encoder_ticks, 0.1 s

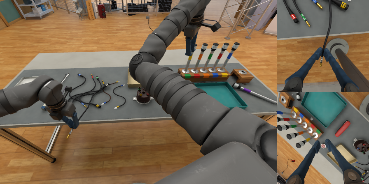R joints 83 -14 59 90 53 127 32, 543 -522 286, 9 -29 -95, -49 82 -29, 20. L joints 85 37 -98 106 -126 97 6, 494 143 58, 0 0 -100, -56 -83 0, 5. Camera 94 -32 605, 63 -27 -72, -39 -92 0
2989,1894,2714,3068,2646,3497,2417,20,3018,2473,935,3253,613,3149,2115,5

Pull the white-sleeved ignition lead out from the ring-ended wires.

2934,1853,2627,3019,2770,3422,2341,20,3017,2474,936,3253,613,3149,2115,0
